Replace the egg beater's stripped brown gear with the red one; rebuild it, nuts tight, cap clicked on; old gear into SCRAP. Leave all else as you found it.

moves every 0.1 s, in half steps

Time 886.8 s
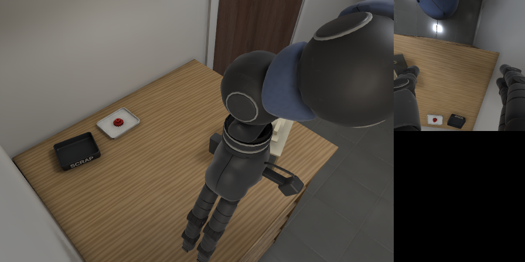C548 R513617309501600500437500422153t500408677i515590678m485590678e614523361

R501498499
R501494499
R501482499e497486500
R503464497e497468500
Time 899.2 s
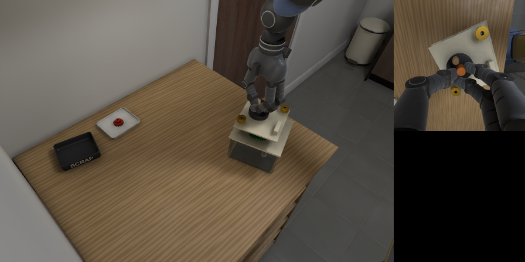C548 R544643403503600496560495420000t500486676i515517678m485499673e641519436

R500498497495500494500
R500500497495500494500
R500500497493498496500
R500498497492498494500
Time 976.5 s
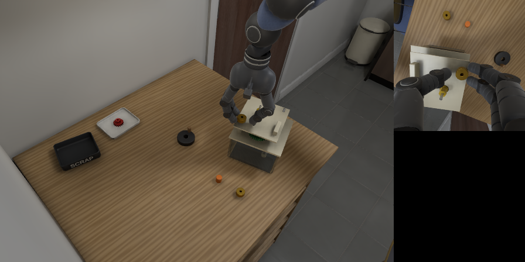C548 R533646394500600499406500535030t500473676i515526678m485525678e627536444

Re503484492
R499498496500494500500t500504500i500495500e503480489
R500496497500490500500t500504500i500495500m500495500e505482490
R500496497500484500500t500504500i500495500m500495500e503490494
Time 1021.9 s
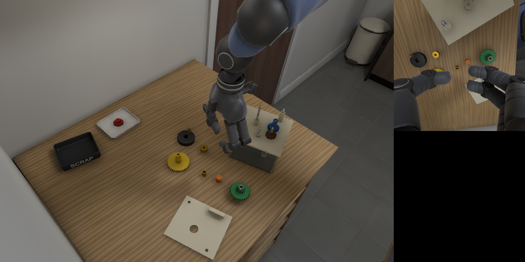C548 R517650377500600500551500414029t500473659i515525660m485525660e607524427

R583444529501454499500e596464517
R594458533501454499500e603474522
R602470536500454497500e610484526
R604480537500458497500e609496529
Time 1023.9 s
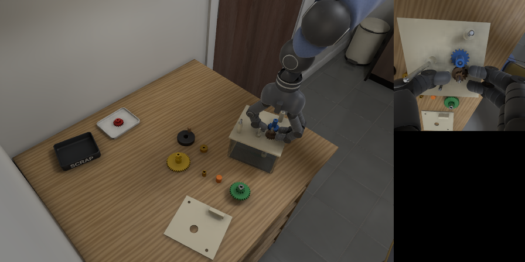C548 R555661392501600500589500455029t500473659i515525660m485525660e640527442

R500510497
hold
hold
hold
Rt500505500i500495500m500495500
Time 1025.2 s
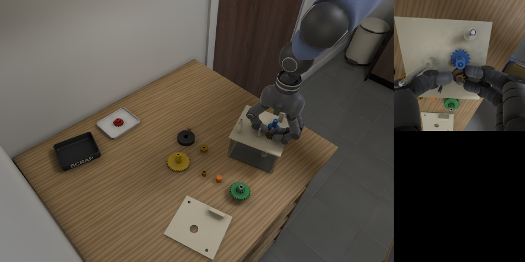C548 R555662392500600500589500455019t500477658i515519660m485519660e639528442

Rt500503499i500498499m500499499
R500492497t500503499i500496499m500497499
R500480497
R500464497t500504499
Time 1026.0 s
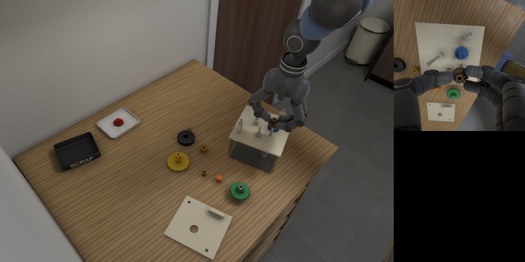C548 R553648392500600500590500456019t500478659i515519660m485519660e645522439

R436462497501496501500e461484482
R408476499501494501500e434490480
R393488497503492503500t500505497e421496478
R388494498503492506500i500496498m500496498e419500478
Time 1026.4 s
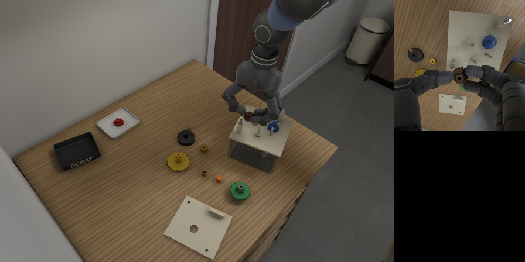C548 R532644392498600501592502460019t500478659i515519660m485519660e631519433

R387494497503492506500e419504478
R387496497503490509500e419508475
R388500498503490509500e423512474
R388500498503490509500e423514474
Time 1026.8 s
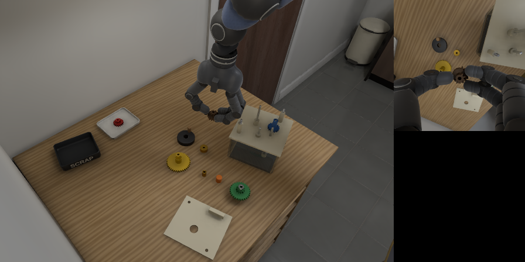C548 R508644392495600502594506467019t500478659i515519660m485519660e613519427

R385500498503490509500e422516472
R384502496503490509500e423518471
R387504497503488509500
R388504498504488510500
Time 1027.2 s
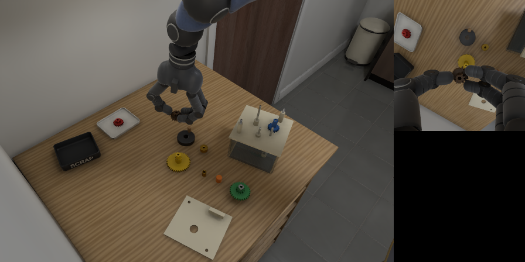C548 R482645392490599502596510475019t500478659i515519660m485519660e595522419

R387504499504490510500
R388506498503490509500
R388510498503488509500e425534461
R385512498503488509500e426536457
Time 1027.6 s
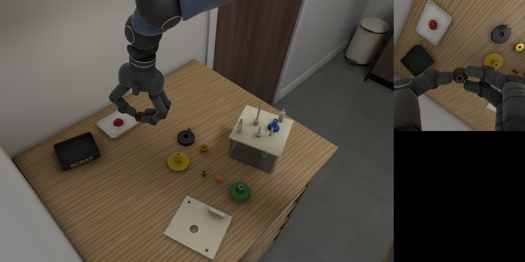C548 R457647392485599502597515484019t500478659i515519660m485519660e578528410

R385512498501488510500e425540455
R387514499501490510500e426548457
R388518501503490509500
R390522499503490509500
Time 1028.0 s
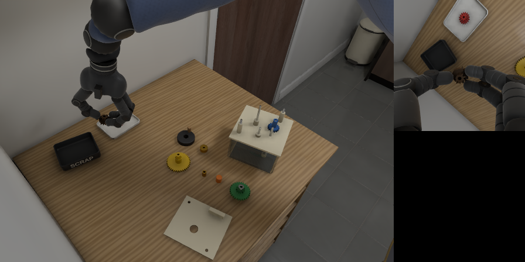C548 R432651392480598501598520492019t500478659i515519660m485519660e561537399

R390526499503490509500
R395532500503492509500e424586451
R398540500503492509500e424604451
R412546500503494509500e428612453
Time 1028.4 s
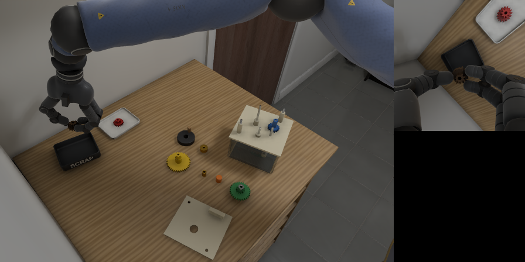C548 R409659392476597500597524498019t500478659i515519660m485519660e545554386

R428554499501494507500
R446558501
R465558500503496506500
R483552499
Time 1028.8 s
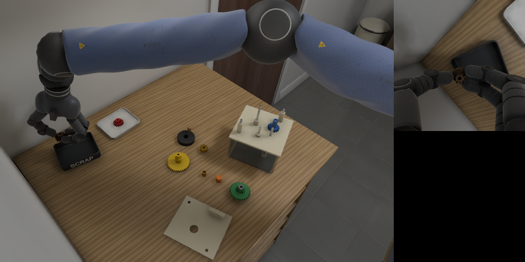C548 R398671392474596499596526502019t500478659i515519660m485519660e535572377

R496540501
R500524500
R501508499
hold
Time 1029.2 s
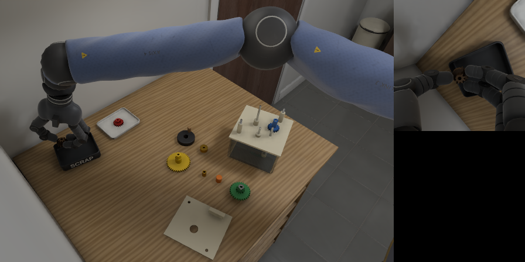C548 R398676392473596500596527502019t500478659i515519660m485519660e534576378

hold
hold
R504498499
R506498500
hold
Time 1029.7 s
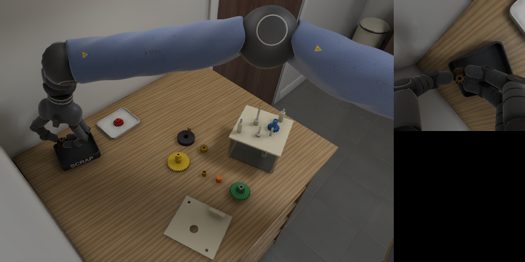C548 R398676392473596500596527502019t500478659i515519660m485519660e534575379

hold
hold
R501508501
R501520504500502500500
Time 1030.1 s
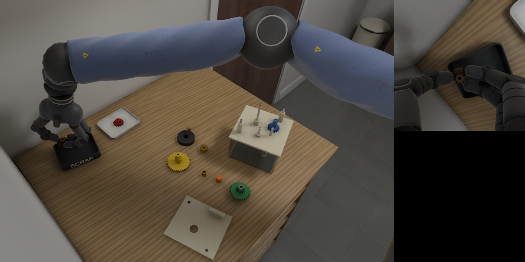C548 R398677393473596500596527502019t500478659i515519660m485519660e534576379

R501530501
R503534500500502500500e489544494
R503528497e489546494
R501518499e490538493
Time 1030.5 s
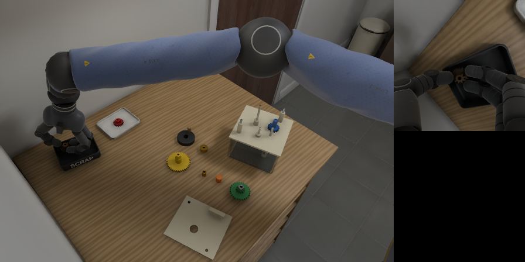C548 R398684393473596500596527500019t500478659i515519660m485519660e533582379

R503510497
hold
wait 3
Rt500503499i500498499m500498499
Rt500500499i500499500m500499500
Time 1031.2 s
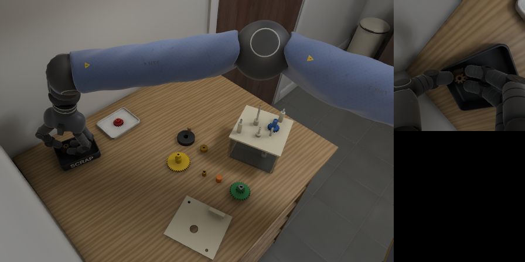C548 R398685393473596500596527500019t500478659i515519660m485519660e533583379

Rt500498500i500502500m500502500
Rt500497500i500503500m500503500
Rt500495500i500505500m500505500
Rt500497500i500505500m500505500
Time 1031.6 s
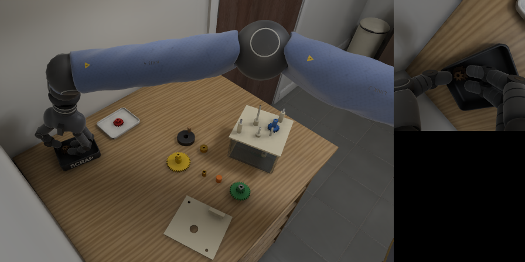C548 R398685393473596500596527500024t500475659i515521660m485521660e533583379

hold
hold
hold
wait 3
R504488499
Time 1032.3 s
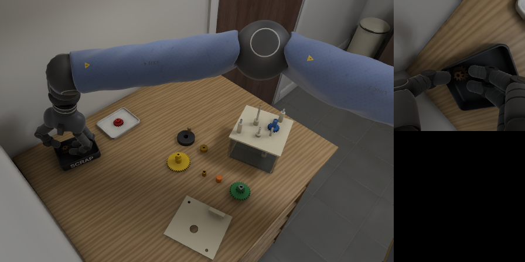C548 R398685393473596500596527500029t500473659i515525660m485525660e533583379

R504474499
R506464500
R510462505499498499500
R528470521500496494500
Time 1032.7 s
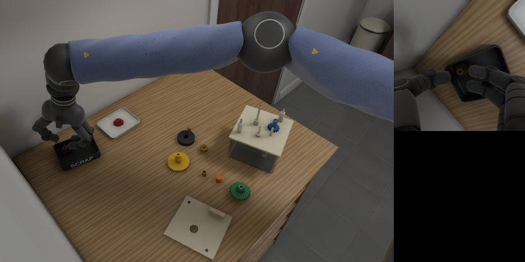C548 R399678394473596500596527501029t500473659i515525660m485525660e534579380

R552482544502494490500
R572492564500490486500
R584498575501486480500e509500522
R590498578502484476500e504512513
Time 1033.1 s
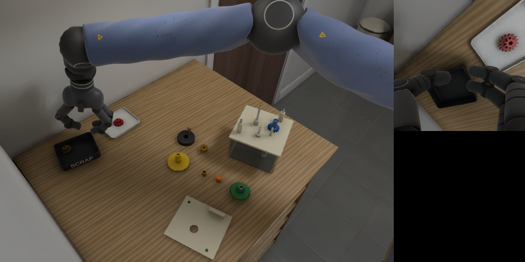C548 R415677409485599499598515510029t500473659i515525660m485525660e539573388

R590498578502484476500
R581502569502488479500
R565508554503490483500e494526500
R543518534503494489500
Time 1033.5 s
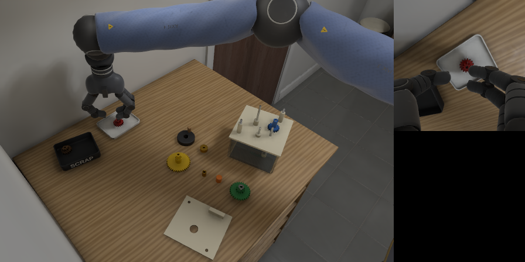C548 R431678423497600500598503519030t500473659i515525660m485525660e542572393

R524530513503496492500
R510526502
hold
hold
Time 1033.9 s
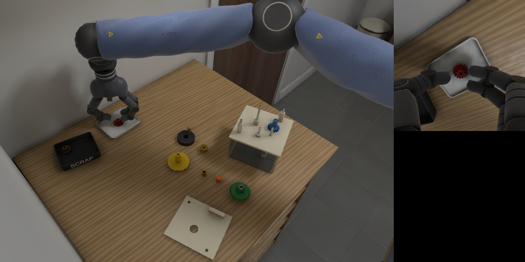C548 R432682425500600501598500520030t500473659i515525660m485525660e541576393

hold
hold
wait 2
R502498496
hold
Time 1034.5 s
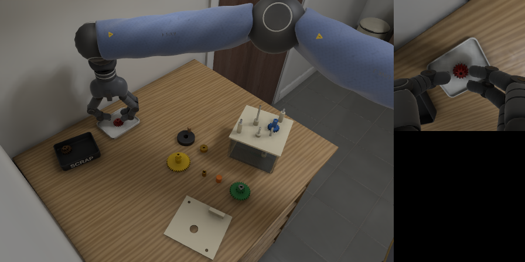C548 R432682425500600501598500520030t500473659i515525660m485525660e541576393

hold
hold
R506508497
R507518496
R506522497
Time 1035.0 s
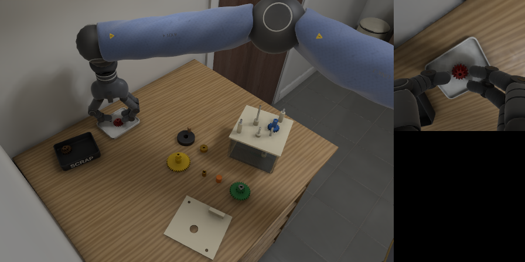C548 R433685425500600501598500520030t500473659i515525660m485525660e541577394

R503518497
R502510496
hold
R503496494500500500500
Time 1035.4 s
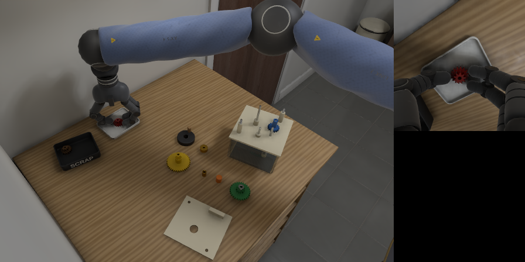C548 R433688425500600501598500520030t500473659i515525660m485525660e541578394

hold
hold
hold
Rt500507500i500495500m500495500
hold
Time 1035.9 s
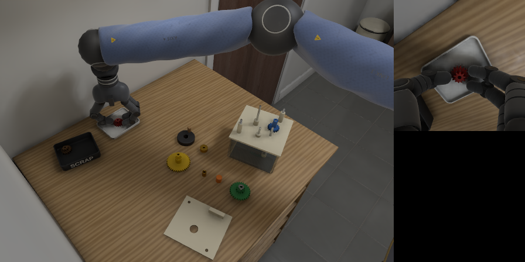C548 R433687424500600500598500520025t500476659i515523660m485523660e541578394

Ri500495500m500495500
Rt500503500i500495500m500495500
Rt500497500i500499500m500499500
Rt500500499i500498499m500498499
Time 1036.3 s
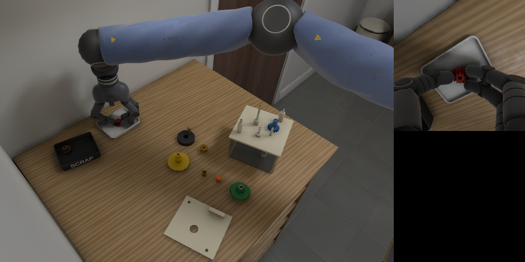C548 R433687424500600500598500520019t500478659i515520661m485519661e541578394

Rt500502497i500498498m500498498
Rt500505498i500495498m500495498
Rt500505498
hold
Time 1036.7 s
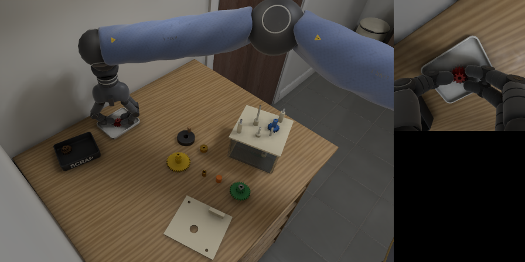C548 R433687424500600500598500520019t500478659i515519660m485519660e541578394

R503492497i500496498m500496498
R503480497
R504460496500502500500
R511440495500504500500
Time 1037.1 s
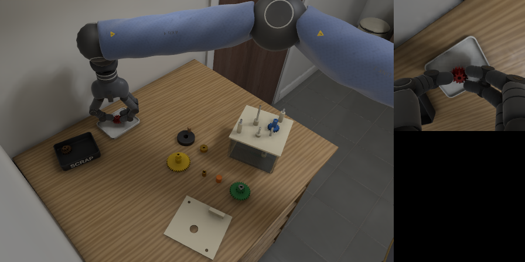C548 R433682424500600500598500519019t500478659i515519660m485519660e542575394

R523428492500508500500
R536420491500510500500
R550424486499510499500
R563432482499510499500
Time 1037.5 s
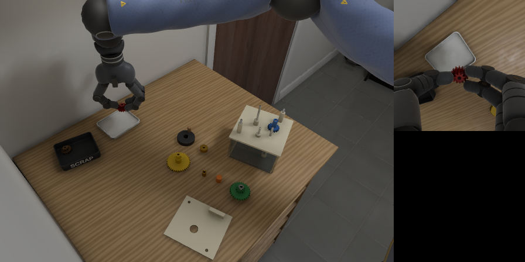C548 R442665422499600501599500512019t500478659i515519660m485519660e550561401

R574440477499512499500
R588444474499514499500
R601448471499516499500
R607454468499518499500e587454561
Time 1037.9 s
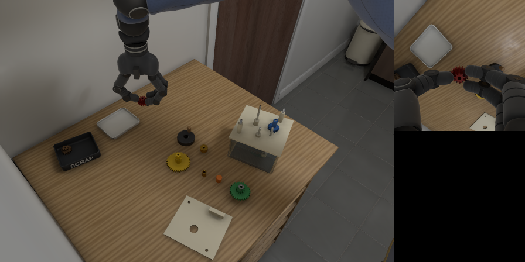C548 R461654417499600501600501501019t500478659i515519660m485519660e569547416

R610462468499518499500e586444545
R613470465497518497500e585450541
R616476465497518497500e585470546
R614482467497518497500e585486549
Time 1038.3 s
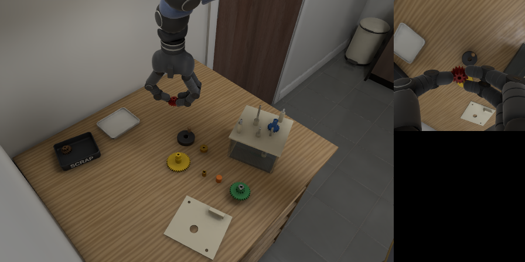C548 R486648410499600501599501488019t500478659i515519660m485519660e591536427

R616484468497520497500e585492546
R616486468497520497500e584478534
R617488467500518497500e584464520
R616492465500518497500e583474521
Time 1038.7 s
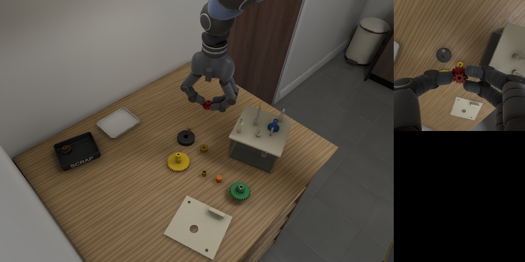C548 R511645403499600502596501474019t500478659i515519660m485519660e611530434

R616494465497518497500e584494531
R614496467497516497500e584504534
R616500468497514497500e583506529
R617502467497514497500e583508527
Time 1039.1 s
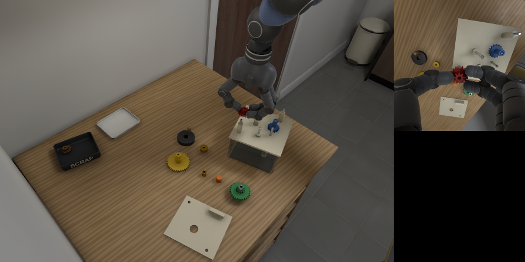C548 R537645397499600501593501462019t500478659i515519660m485519660e630528440

R609508467499514496500e574512526
R591520472500510497500e557520523
R564530478497508497500e538522520
R533532488e512524516
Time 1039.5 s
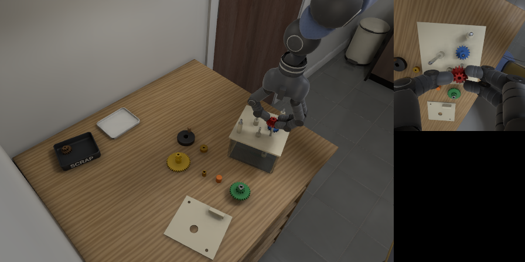C548 R554649392499600500590501456019t500478659i515519660m485519660e644531445

R511524495500502497500
hold
hold
hold
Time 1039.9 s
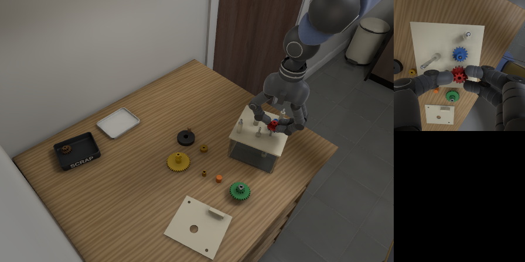C548 R555652392500600501589500455019t500478659i515519660m485519660e643532446

hold
hold
R499498499
hold
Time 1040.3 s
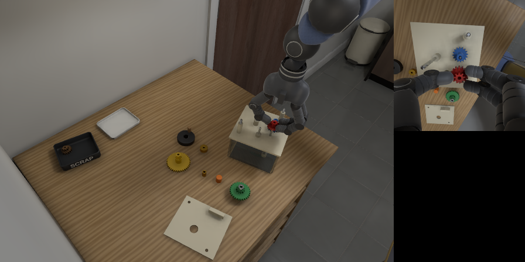C548 R555652392500600501589500455019t500478659i515519660m485519660e643533446

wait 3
R500498497
R500502497
R500504497
R500504497
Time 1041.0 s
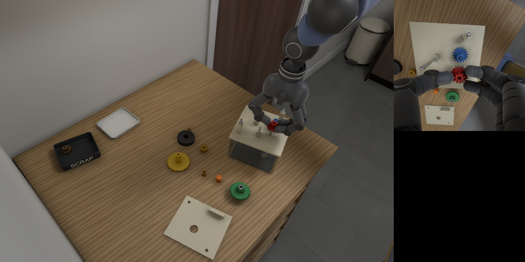C548 R555653392500600500589500455019t500478659i515519660m485519660e643533446

R502504496
R502504496
R500504497
R500504497
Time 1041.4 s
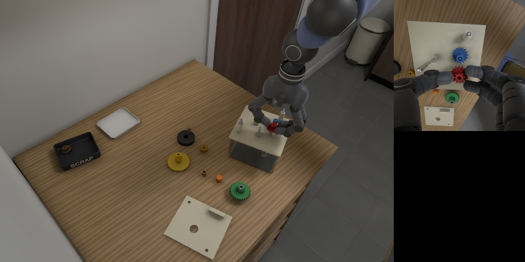C548 R555654392500600501589500455019t500478659i515519660m485519660e642534446

R500506497
R500510497
R500510497
R500508497
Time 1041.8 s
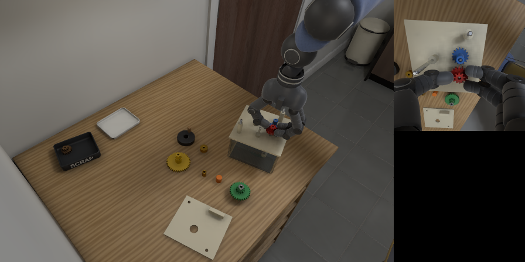C548 R555657392500600501589500455019t500478659i515519660m485519660e641535447

R500508497
R500510497
R500508497
R500508497
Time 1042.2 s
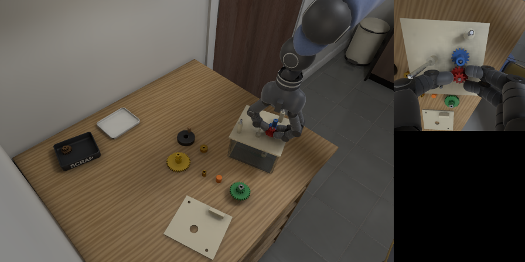C548 R555659392500600501589500455019t500478659i515519660m485519660e640537448

R500508497
R500508497
R500506497
R500504497t500506497i500497499m500497499
